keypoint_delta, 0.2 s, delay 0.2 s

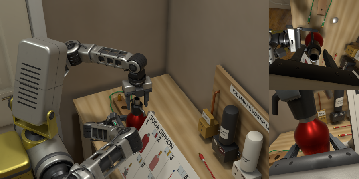R 2 1323 1359, 89 24 38, 40 0 -92, 92. L 2 1206 1357, 0 100 0, 97 0 25, 62. Base. Camera 1450, 0 64 77, 100 1 0

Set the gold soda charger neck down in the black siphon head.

R501500498503500493497500512 L500493500500501498499501501
